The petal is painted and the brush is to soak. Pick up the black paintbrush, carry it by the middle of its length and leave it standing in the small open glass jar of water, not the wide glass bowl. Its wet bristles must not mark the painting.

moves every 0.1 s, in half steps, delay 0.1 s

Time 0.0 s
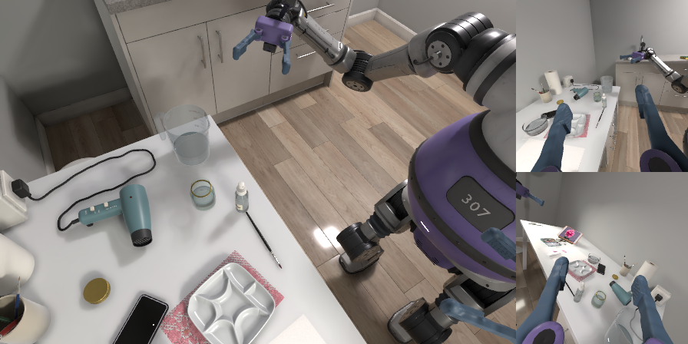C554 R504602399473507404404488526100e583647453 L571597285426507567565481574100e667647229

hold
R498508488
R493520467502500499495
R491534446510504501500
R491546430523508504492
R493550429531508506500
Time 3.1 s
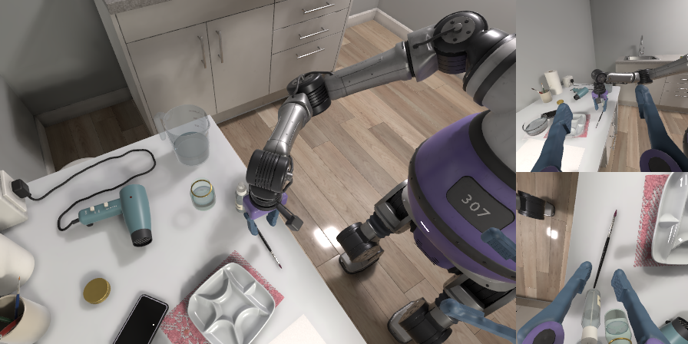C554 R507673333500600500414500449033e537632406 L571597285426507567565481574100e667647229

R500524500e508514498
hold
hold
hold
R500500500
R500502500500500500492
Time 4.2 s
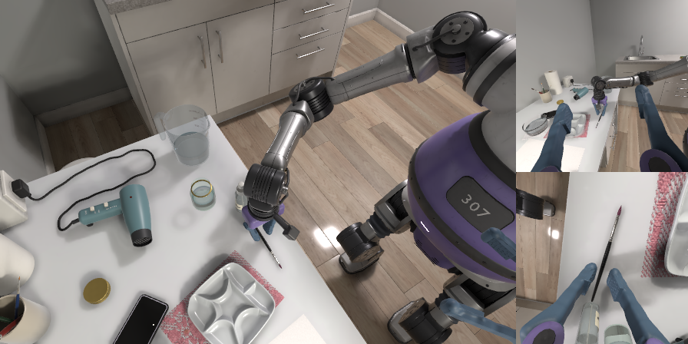C554 R507680333500600500414500450011e538635406 L571597285426507567565481574100e667647229

R502520499
R502516499
R500510500
hold
R498504501500500500495
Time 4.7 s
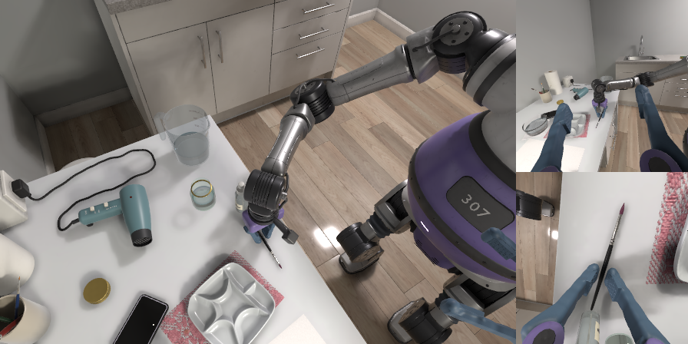C554 R507684333500600500414500450011e539636406 L571597285426507567565481574100e667647229

hold
hold
hold
hold
hold
R503492494
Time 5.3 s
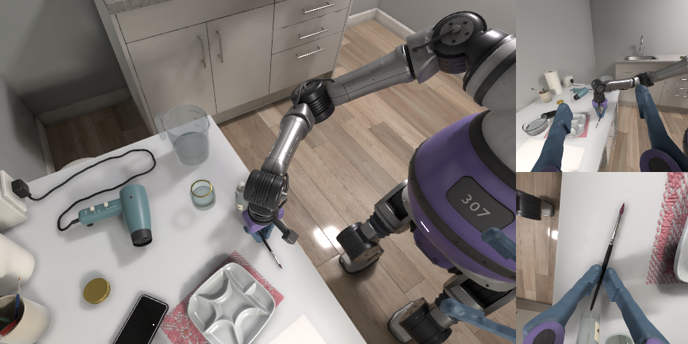C554 R507684333500600499414500450004e539636406 L571597285426507567565481574100e667647229

R506476485501498502500
R502452478501490506500
R494434476501480511500
R475422479501470515500
R459420488502460520500
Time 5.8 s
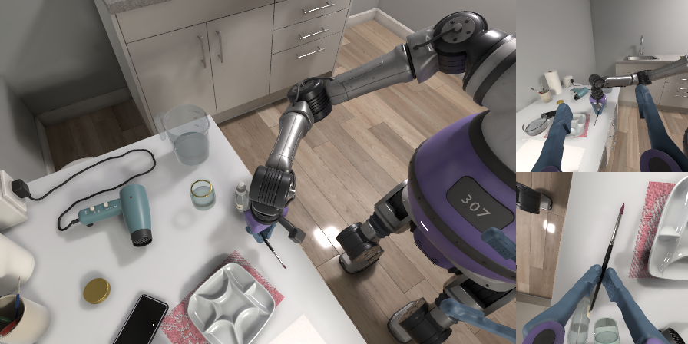C554 R505670328492600500422494438004e535630402 L571597285426507567565481574100e667647228

R449430498502456524500e481462506
R444442506501454527500e486468521
R446450509499456528500e489472531
R448456510497456529500
R452460508495456528500
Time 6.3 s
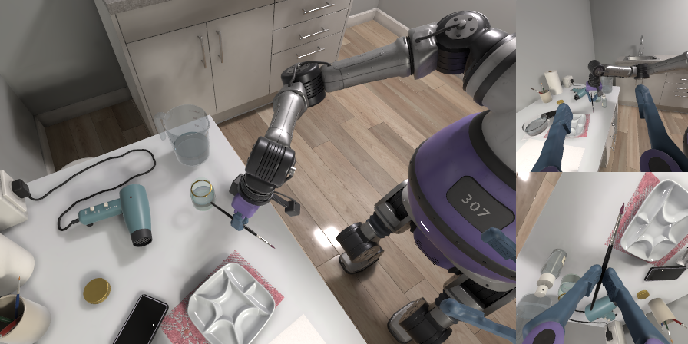C554 R491654329469595492458478412004e531621408 L571597285426507567565481574100e667647229

R456462508496458530500
R462464509494460531500
R467466511494460531500
R471466514493462533500
R475468513494462535500
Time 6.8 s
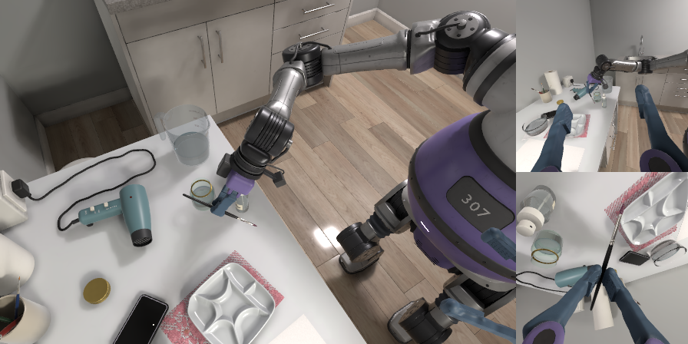C554 R481644332450581471503468405004e532616422 L571597285426507567565481574100e667647229

R476468515494464535500
R478470519494464535500
R482472521492464536500
R486472524493466538500
R486476528494468540500
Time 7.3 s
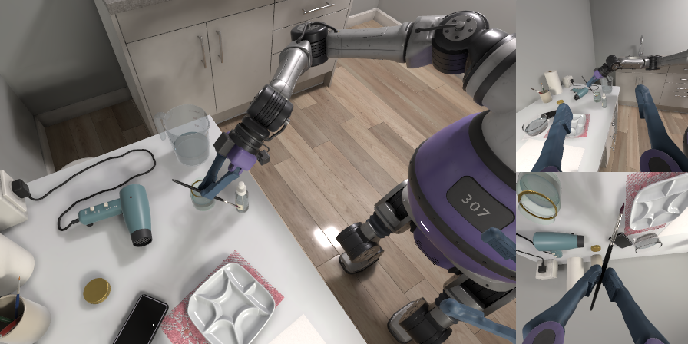C554 R475636337439560447545472415004e539613440 L571597285426507567565481574100e667647229

R485480531494470540500
R485484535495470541500
R482490542498470542500
R475500546499474539500
R468508545499478535500
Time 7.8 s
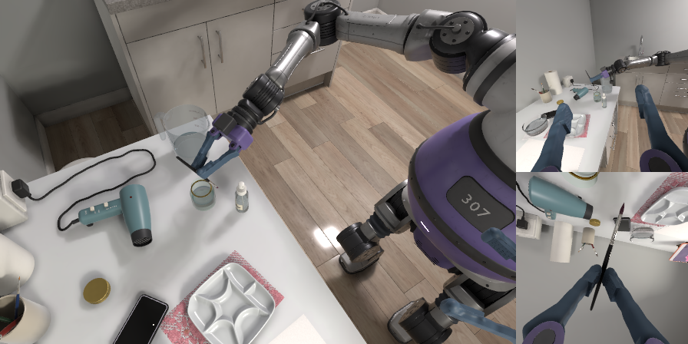C554 R470632348438534429574493433004e547606454 L571597285426507567565481574100e667647229

R467516532498486522500
R468516517498496508500
R482512505
R494504501500500500500
hold
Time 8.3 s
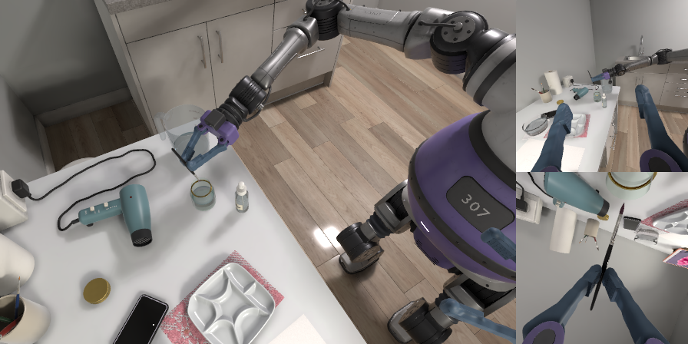C554 R464636352440527425578500438004e547604454 L571597285426507567565481574100e667647229

hold
R500516500
R500534500
R501550502
R502560504
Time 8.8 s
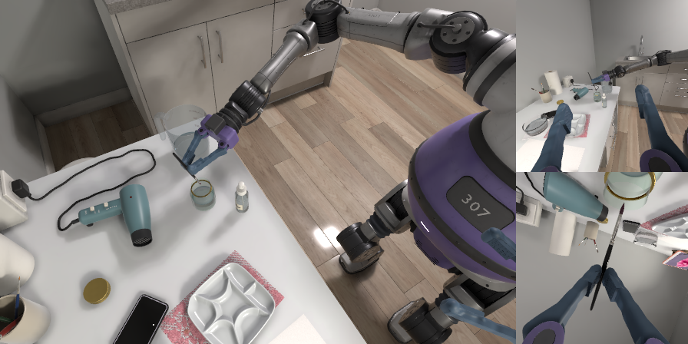C554 R464642353440527425578500438004e548608453 L571597285426507567565481574100e667647229

R502564504502500499500
R505560504
R503548505500500500500
R502536504
R501524502
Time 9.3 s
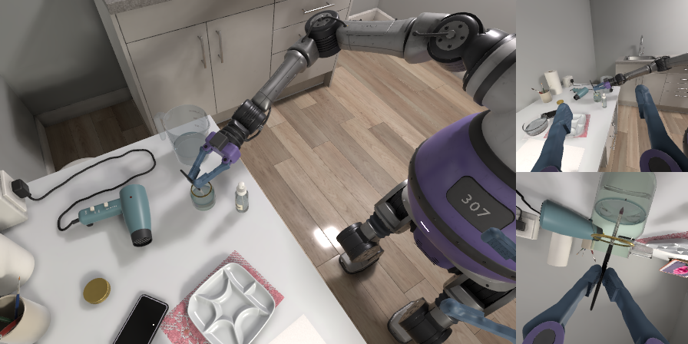C554 R465657354440528425578500438004e549617451 L571597285426507567565481574100e667647229

R501516502
hold
hold
hold
R500500500500500500520
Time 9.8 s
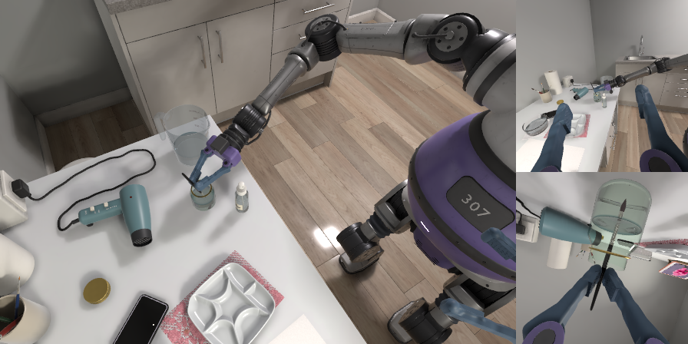C554 R465659354440528425578500438004e550618451 L571597285426507567565481574100e667647229

hold
hold
hold
R503498501
R510490510
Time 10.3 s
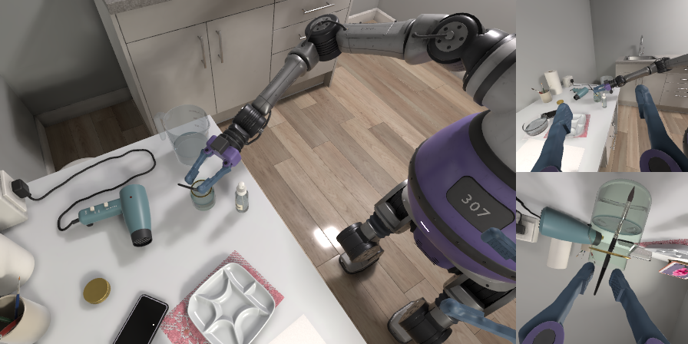C554 R465659354440528425578500438026e550618451 L571597285426507567565481574100e667647229

R517480523500500500507
R524464532
R529452537500500500513
R528446535
R525446530500500500504
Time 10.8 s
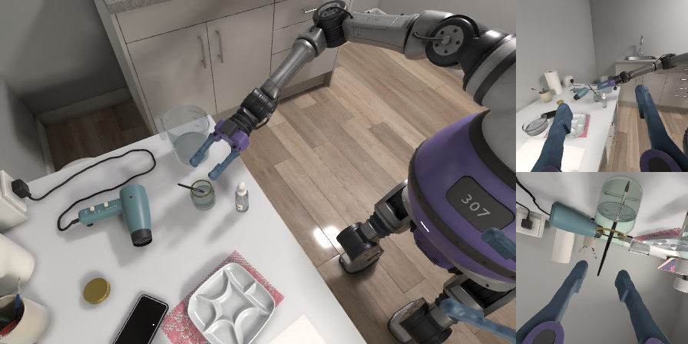C554 R472648362440528425578500438046e556610461 L571597285426507567565481574100e667647229

R518456520
R511470512
hold
R501496502
hold
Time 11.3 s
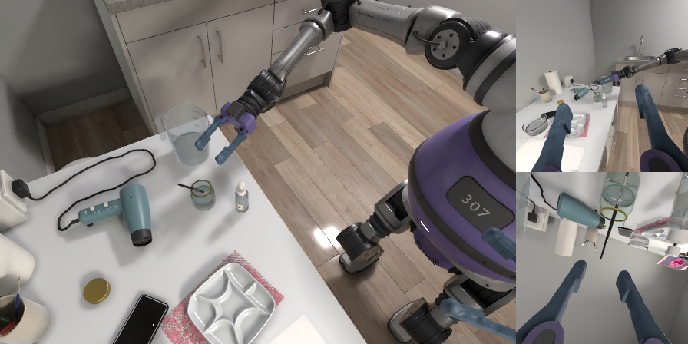C554 R474641365440528425578500438050e559604465 L571597285426507567565481574100e667647229

hold
hold
hold
hold
hold
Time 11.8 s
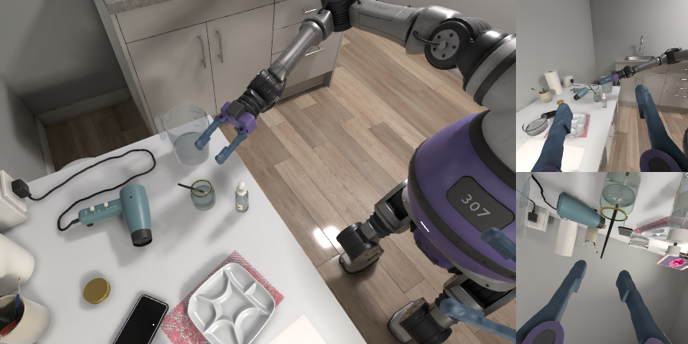C554 R474641365440528425578500438050e559604465 L571597285426507567565481574100e667647229

hold
hold
hold
hold
hold
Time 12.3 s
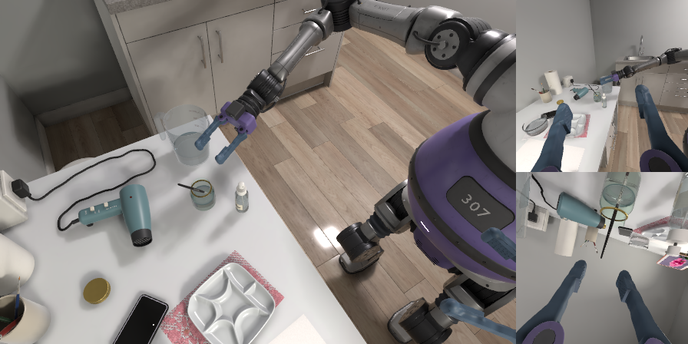C554 R474641365440528425578500438050e559604465 L571597285426507567565481574100e667647229

done
